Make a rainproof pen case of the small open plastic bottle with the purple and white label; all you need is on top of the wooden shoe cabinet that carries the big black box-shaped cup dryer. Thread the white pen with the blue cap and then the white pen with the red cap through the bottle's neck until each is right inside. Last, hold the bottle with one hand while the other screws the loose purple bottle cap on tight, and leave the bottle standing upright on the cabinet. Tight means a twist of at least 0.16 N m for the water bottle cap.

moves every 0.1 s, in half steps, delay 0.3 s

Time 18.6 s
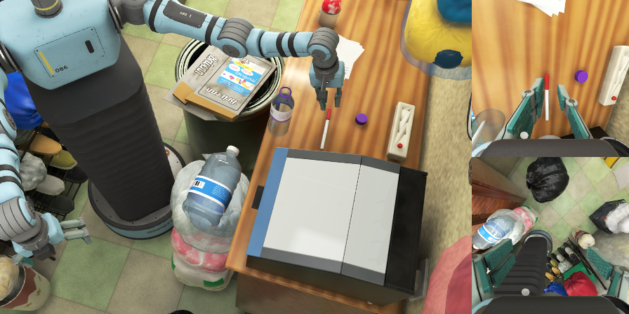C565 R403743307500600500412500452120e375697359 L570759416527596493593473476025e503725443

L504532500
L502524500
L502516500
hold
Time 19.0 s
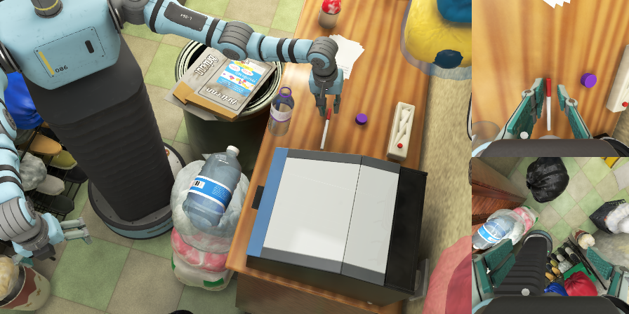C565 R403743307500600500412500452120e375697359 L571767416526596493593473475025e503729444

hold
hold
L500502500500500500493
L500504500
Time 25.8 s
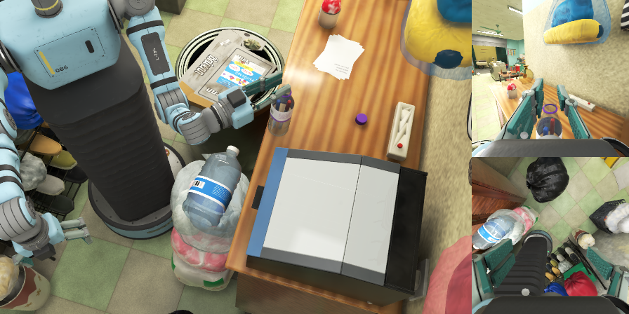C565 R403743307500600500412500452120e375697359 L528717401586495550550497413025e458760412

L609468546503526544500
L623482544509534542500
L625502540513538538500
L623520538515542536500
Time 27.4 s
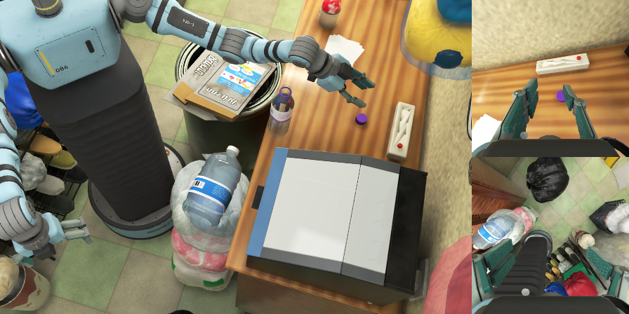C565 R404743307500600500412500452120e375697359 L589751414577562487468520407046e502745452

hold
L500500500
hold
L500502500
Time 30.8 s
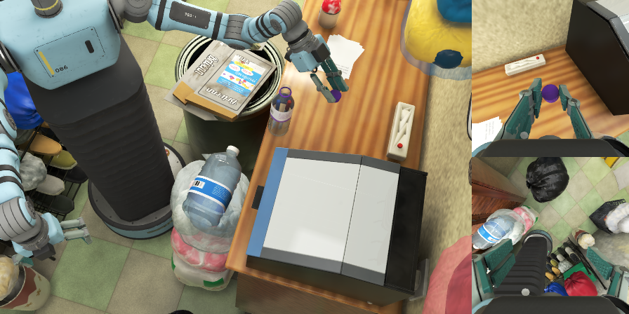C565 R403743307500600500412500452120e375697359 L563730407559566453435504424031e506740462

L392466490510544492500
L420490491508534498500
L456506493506520500500
L480514496504510502500
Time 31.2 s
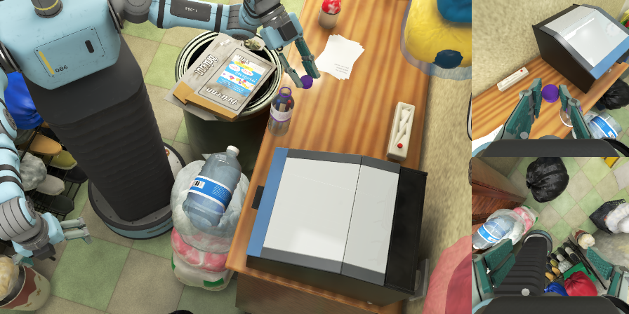C565 R403743307500600500412500452120e375697359 L541715406549561438416515448031e507735466

L494514498
L500510500500502502500
L500506502
hold
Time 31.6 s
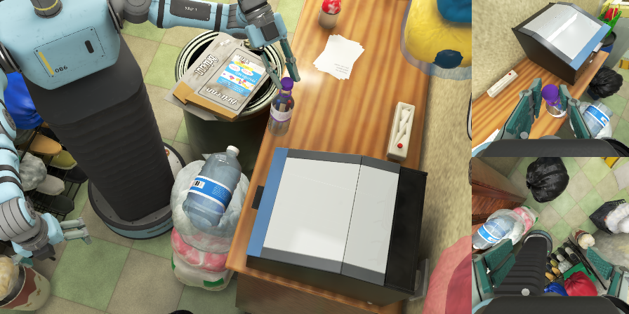C565 R403743307500600500412500452120e375697359 L532716405542563435410517459031e507734467

hold
hold
hold
hold
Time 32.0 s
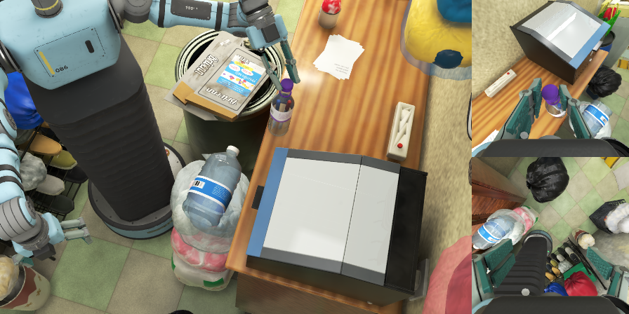C565 R403743307500600500412500452120e375697359 L532717405541563434410517460031e507735469

L500502500
L500506500500500498500
L500508500
L498508502
L498508500
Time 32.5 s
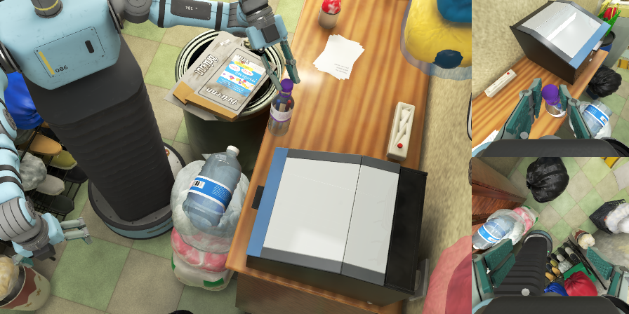C565 R403743307500600500412500452120e375697359 L532718405541563435410517460031e507735469

L500510500
L500512500
L498510500
L498506502
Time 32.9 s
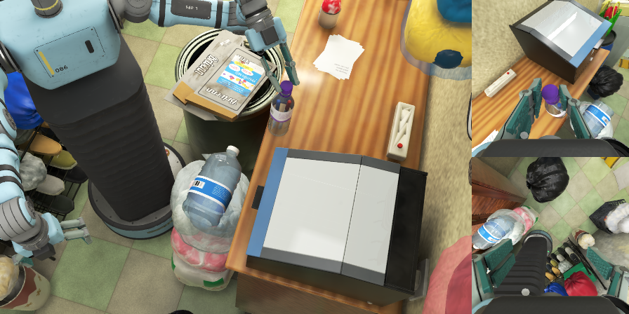C565 R403743307500600500412500452120e375697359 L532720405542563435410518460031e507736471

L500502502
hold
hold
L500502500500500500524
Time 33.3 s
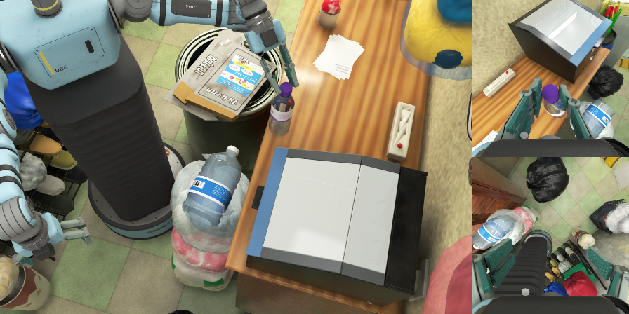C565 R403743307500600500412500452120e375697359 L532721405542563434410518460031e507736474

hold
hold
hold
hold
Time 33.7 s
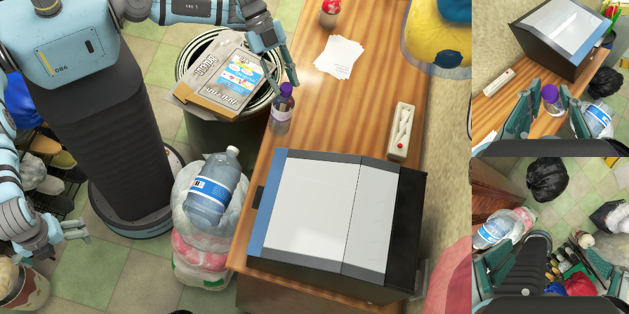C565 R403743307500600500412500452120e375697359 L532721405542563434410518460041e507736475

hold
hold
hold
L496496508
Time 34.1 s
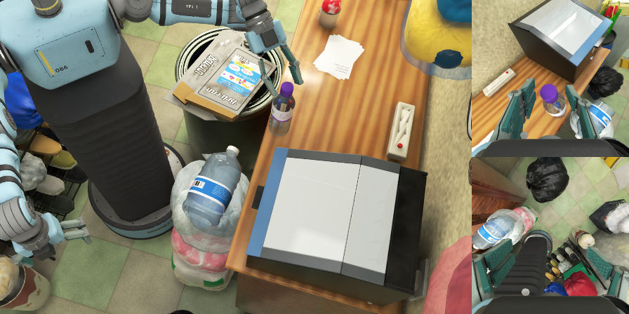C565 R403743307500600500412500452120e375697359 L532721405542563434410518460055e507736475

L490492518500502500500
L486488530502508502500
L488490534506518506540
L500498530506532510540
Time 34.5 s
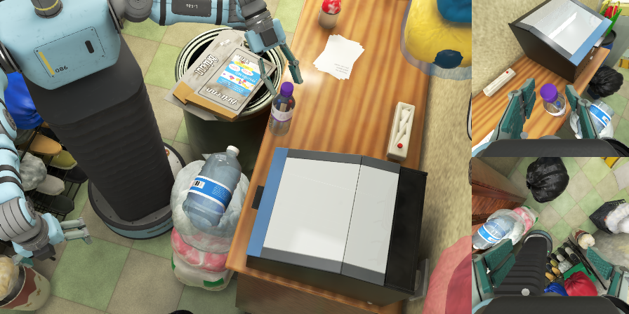C565 R403743307500600500412500452120e375697359 L532721406542563434410518460055e507736475

L512508522504544514540
L522520512500548516528
L526530504494548518500
L526544498486548518500
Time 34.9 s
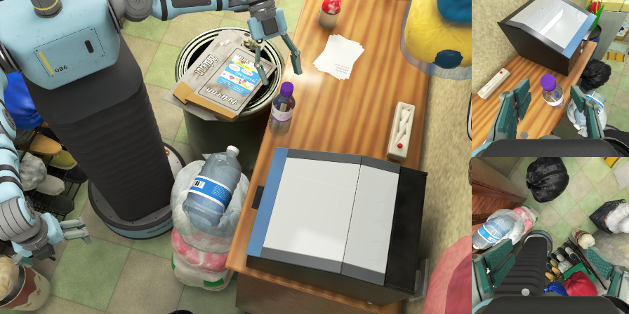C565 R403743307500600500412500452120e375697359 L530720412527567431404514476081e506730486

L522554494480546516500
L514560492476540512500
L504560488476536508500
L500546490482524504500
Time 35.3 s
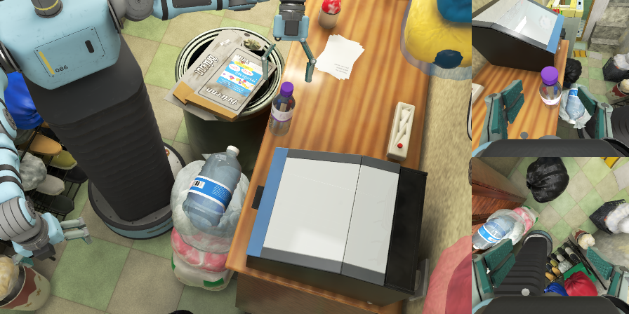C565 R403743307500600500412500452120e375697359 L535727413492563422401501512095e506730488

L496530492488514502500
L496516496494506500500
hold
hold
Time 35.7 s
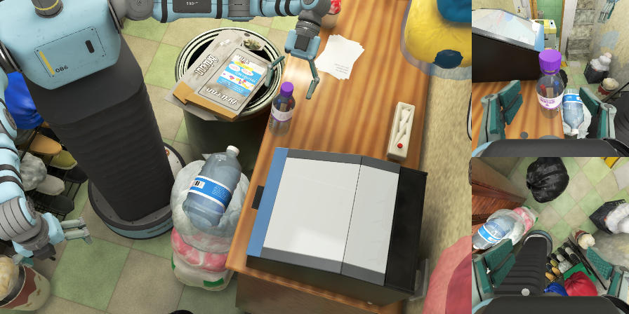C565 R404743307500600500412500452120e375697359 L537738411470548418406500535100e506736483

hold
hold
L498514490502502500500
L494532478
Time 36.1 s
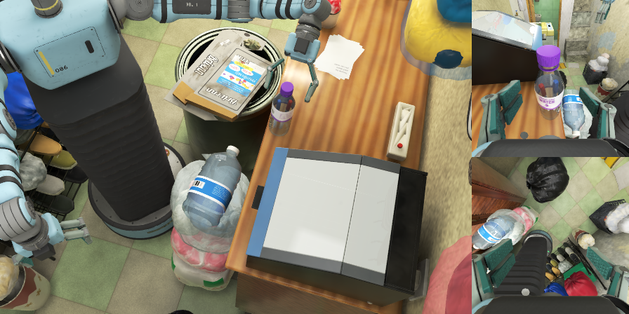C565 R403743307500600500412500452120e375697359 L536739410468547417407500536100e506737483

L490546468
L488550466
L490542474
L492530482
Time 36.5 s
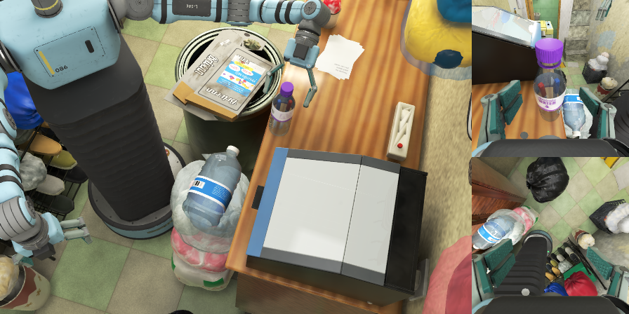C565 R403743307500600500412500452120e375697359 L536743408467547418407500537100e506739481

L496514492
hold
L498500500
L498500500500500500460
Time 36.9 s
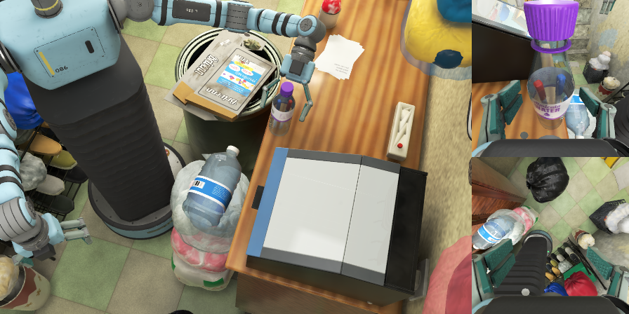C565 R403743307500600500412500452120e375697359 L534751402467547418407500537100e504744480

L500500500500500502460
L500500500500500502460
L500500500500500500460
L500500500500500498460
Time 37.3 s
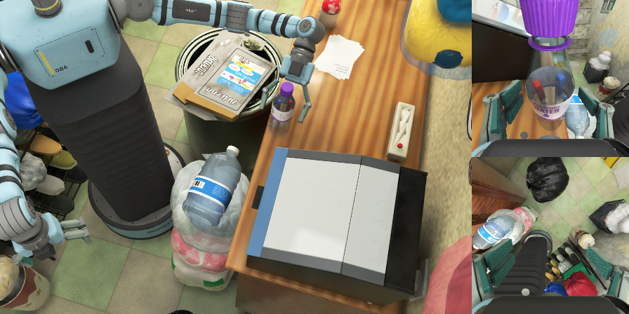C565 R403743307500600500412500452120e375697359 L534752402467547418407500537092e504744480

L500500502500500500490
L498500502500500500490
L500500500500500500490
L500500500500500500490
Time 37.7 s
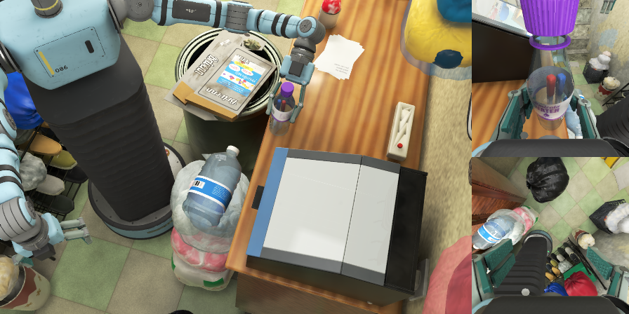C565 R403743307500600500412500452120e375697359 L534752402467547418407500537055e504744479

hold
hold
hold
hold
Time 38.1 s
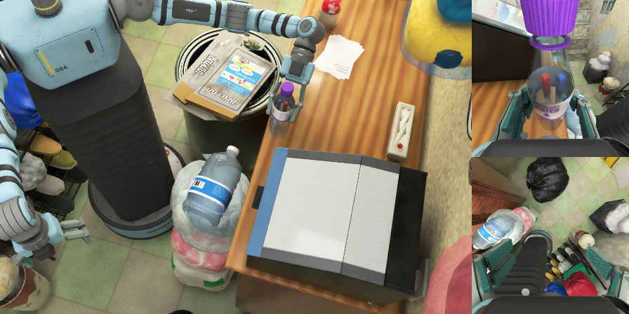C565 R403743307500600500412500452120e375697359 L534752402467547418407500537055e504744479

R508500498500492498460 L498490500
R516502496498482494460 L492480496500502502500
R528504494496466490460e508534492 L474468488502510504500
R534506496496454486460e508550492 L450460475502520506500
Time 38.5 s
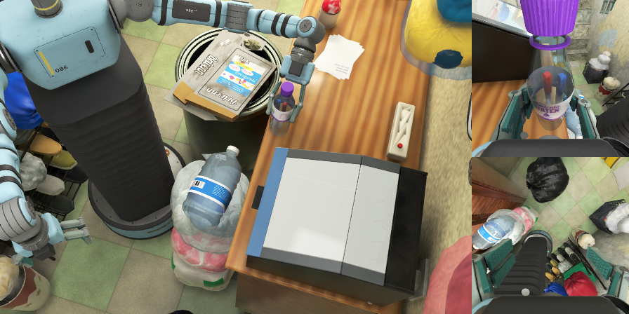C565 R403743307500600500412500452120e375697359 L534752402467547418407500537055e504744480

R538508499494446484465e510544490 L423466461506532506500
R538510499494444484500 L401476445508540504500
R536508497492442482500 L393492430510540498500
R534504496492442480500 L397504422510536490500
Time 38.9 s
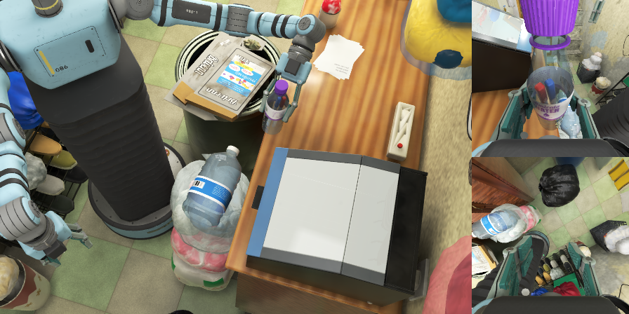C565 R410744307508600499428505430060e377704357 L527745399459547422411496545055e505743475

R532504498490442480500 L407516411508528486500
R528506500490442482500 L417524403504518482500
R526506502488442480500 L425532401504512480500
R526504504486444480500 L427540403504508478500
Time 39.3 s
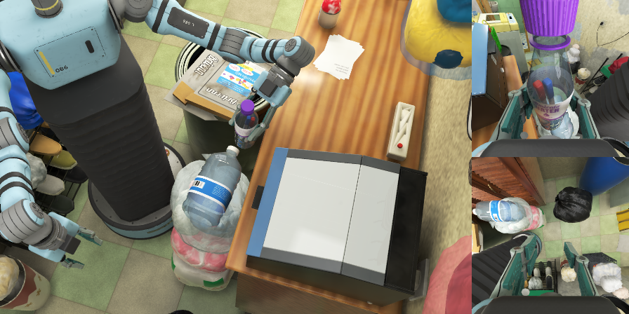C565 R417746307520598500464507407050e377708357 L506744384442555440426495567055e502746454

R524506504486444480500 L427550407504504476500
R522506506486444480500 L427558411506504472500
R518506508484446478500 L427566419510504470500
R518506508482446478500 L427572423512504468500
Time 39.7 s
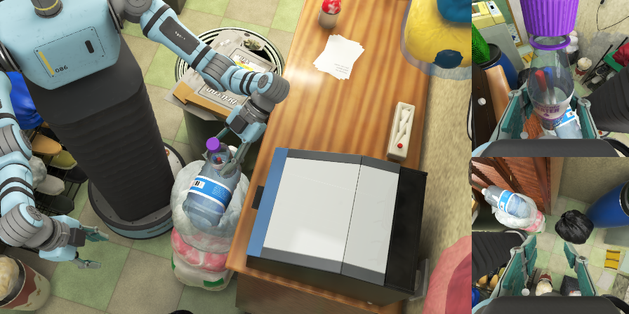C565 R423747307533594502506500400050e377713356 L490752364445565448432502574055e492749433

R516506508480446478500 L431576421512504466500
R516506510480446478500 L435578419513504462500
R516508514480446478500 L449572425511504456500
R518510516478446478500 L461562433509504454500
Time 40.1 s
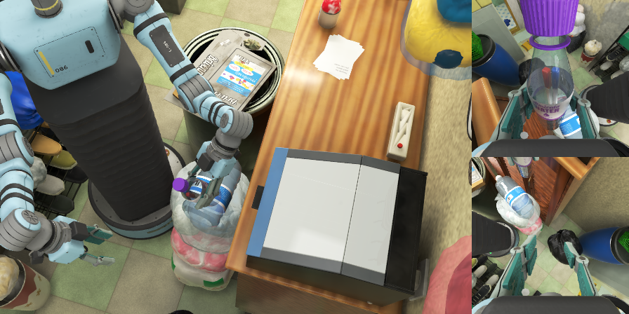C565 R427748309545589507543485411050e376719354 L475766347457579456436509577055e475753417

R518508516476448476500 L477542452507504462500
R518508520476450476500 L488524472504504474500
R518510522476452476500 L496510488500502486500
R520510524476452474500
